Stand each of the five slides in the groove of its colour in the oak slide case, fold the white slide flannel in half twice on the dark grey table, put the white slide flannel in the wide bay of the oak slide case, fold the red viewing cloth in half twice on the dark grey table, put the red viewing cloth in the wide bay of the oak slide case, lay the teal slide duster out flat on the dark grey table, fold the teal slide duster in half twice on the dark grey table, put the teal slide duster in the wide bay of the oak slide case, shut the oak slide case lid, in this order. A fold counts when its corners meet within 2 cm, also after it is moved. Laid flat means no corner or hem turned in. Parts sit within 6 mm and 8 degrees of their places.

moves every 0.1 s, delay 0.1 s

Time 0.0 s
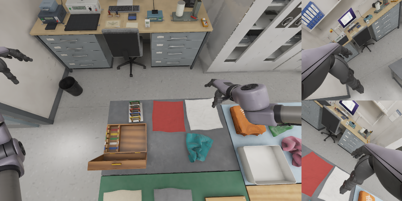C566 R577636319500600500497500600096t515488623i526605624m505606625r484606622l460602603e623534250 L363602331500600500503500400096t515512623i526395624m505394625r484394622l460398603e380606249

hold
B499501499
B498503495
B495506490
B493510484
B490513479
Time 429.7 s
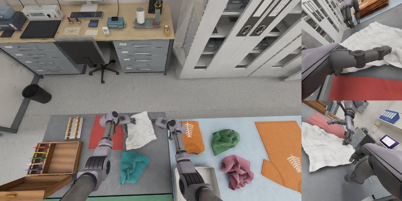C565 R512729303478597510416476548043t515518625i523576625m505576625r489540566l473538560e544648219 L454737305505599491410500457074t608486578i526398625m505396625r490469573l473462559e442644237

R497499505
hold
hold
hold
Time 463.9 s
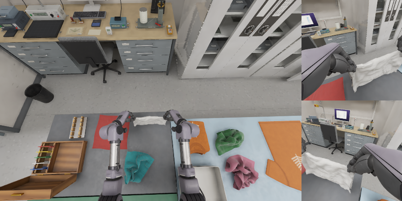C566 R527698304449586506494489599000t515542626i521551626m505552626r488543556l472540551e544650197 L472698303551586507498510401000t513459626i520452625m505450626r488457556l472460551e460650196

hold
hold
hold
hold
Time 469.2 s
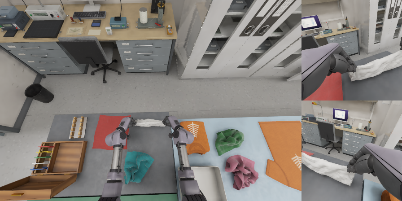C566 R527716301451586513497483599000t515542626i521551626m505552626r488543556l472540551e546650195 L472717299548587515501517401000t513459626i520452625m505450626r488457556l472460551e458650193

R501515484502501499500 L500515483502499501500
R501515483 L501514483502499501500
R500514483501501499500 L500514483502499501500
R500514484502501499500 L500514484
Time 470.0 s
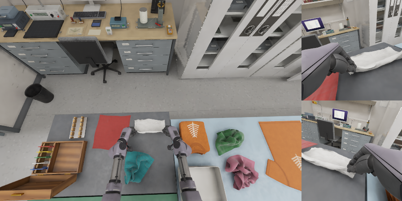C566 R528730285454587519500478598000t515542626i521551626m505552625r488543556l472540551e548649185 L472730284545587521503522403000t513459626i520452625m505450626r488457556l472460551e457649184

R500509485501500499500 L500508485501499501500
R501508485501501499500 L500507484501500501500
R501506485 L500506486
R501506486501500500500 L500505487501499500500
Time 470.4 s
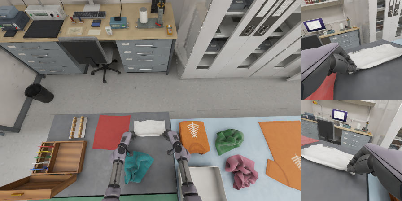C566 R528734279455587522501476597000t515542626i521551626m505552625r488543556l472540551e549648182 L472734277544587523504524403000t513459626i520452625m505450626r488457556l472460551e456648180

R501505487501500500500 L500505487501499500500
R501504489501501499500 L500504489
L500502493501500501500
R499500499
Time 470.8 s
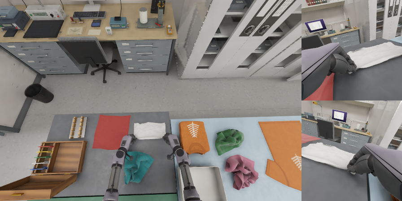C566 R528736273456587523501475597000t515542626i521550625m505552626r488543556l472540551e550647178 L472736272544586524505525403000t513459626i520452625m505450626r488457556l472460551e454647176

hold
R500500500
hold
hold
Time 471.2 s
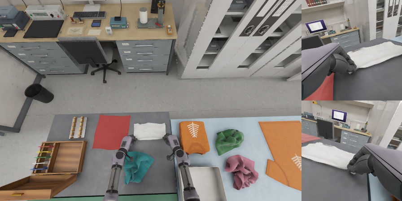C566 R528736273456587523501475597000t515542626i521550625m505552626r488543556l472540551e550647178 L472736271543587525504526403000t513459626i520452625m505450626r488457556l472460551e455647176

R500495506 L500495506
R499490511499499501500 L499490511499500499500
R499486516 L500487516
R499485517499499500500 L500486518499501500500
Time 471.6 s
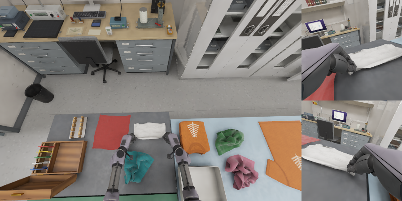C566 R528733276455586522501475597000t515542626i521550626m505552625r488543556l472540551e549647178 L472733275544586524504525403000t513459626i520452625m505450626r488457556l472460551e455647176

R500484518499499500500 L500484518498501500500
R499482519498499501500 L499482520
R499481521 L500481521499501499500
R499480521499500500500 L500481521498501499500
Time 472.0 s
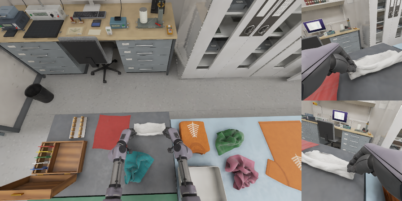C566 R528726284454587520500477597000t515542626i521550626m505552625r488543556l472540551e547648181 L472726283545587522504523403000t513459626i520452625m505450626r488457556l472460551e458648180

R499480522498499500500 L499479522
R500479523 L500479522499501499500
R500480522499499501500 L500480523499501499500
R499481522499499501500 L499481523498501500500
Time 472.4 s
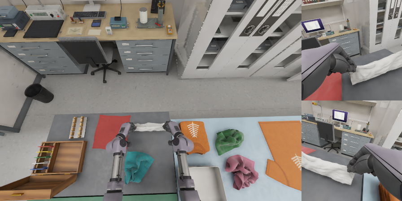C566 R528718292454587518499479598000t515542626i521550626m505552625r488543556l472540551e545648186 L472718291546587520503521402000t513459626i520452625m505450626r488457556l472460551e460649185

R499482523498499501500 L500482523498501500500
R499484522 L500484522499501499500
R499487521499499500500 L499486520499501499500
R499488519498499500500 L499487519
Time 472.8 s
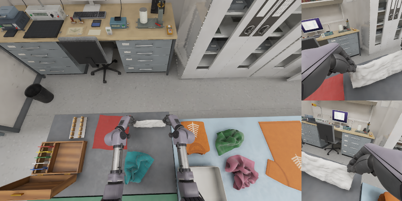C566 R527710302452587515498482598000t515542626i521550626m505552625r488543556l472540551e544649193 L472710302547587517501518402000t513459626i520452625m505450626r488457556l472460551e460650192

R500490518 L500489518499500500500
R500492515 L501491515499500500500
R500496508 L500495508
L500499502
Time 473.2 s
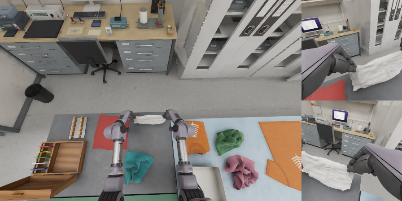C566 R527706309452587513497483599000t515542626i521550626m505552625r488543556l472540551e544650200 L472705308547587515501517401000t513459626i520452625m505450626r488457556l472460551e460650199

R500503496 L500504496
R500506493 L500507493
R500509491 L500509491501500500500
R500510490501501500500 L500509490
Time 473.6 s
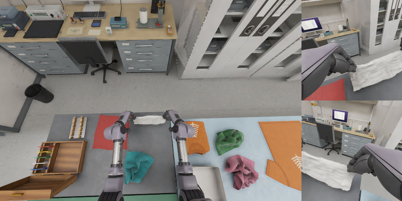C566 R527707308452587513497483599000t515542626i521550626m505552625r488543556l472540551e544650200 L472707307547587515501517401000t513459626i520452625m505450626r488457556l472460551e460650199

R501511489 L500511489501499500500
R500511488501501500500 L500512488501499501500
R500512488502500499500 L501512488501499501500
R500513488 L501512487
